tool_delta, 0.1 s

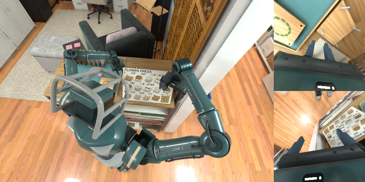R 190 631 378, 0 100 0, -81 0 59, 110. L -134 968 781, 19 98 -2, 91 -17 37, 30. Base. Camera 1952, 1 85 52, 100 -1 0

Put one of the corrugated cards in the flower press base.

R500500500500500500500 L498473485482492522500
